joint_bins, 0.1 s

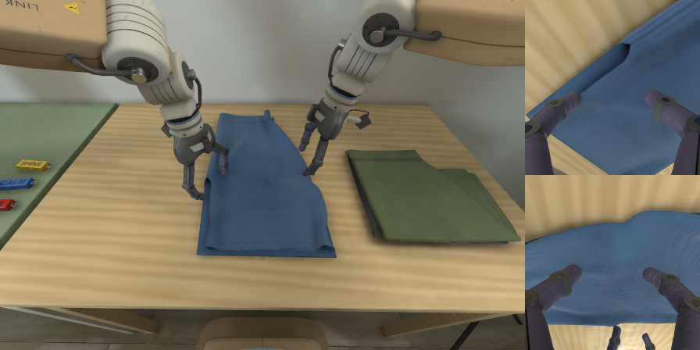R joints 114 11 -107 71 -70 30 -26, 480 -101 880, 0 25 -97, -100 0 0, 64, tips 0 -41 146, 0 40 147. L joints 124 10 -123 90 -53 33 -38, 427 114 855, -4 -14 -99, 86 -51 3, 65, tips 0 41 146, 0 -41 147. Torso joints 372. Base. Head 0 49. Camera 115 0 1238, 66 0 -75, 0 -100 0

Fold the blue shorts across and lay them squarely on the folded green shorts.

127 128 128 129 129 126 129 130 128 128 128 128 128 128 125 129 129 122 127 127 136 132 128 128 128 128 128 128 128 128 128 128 128 128
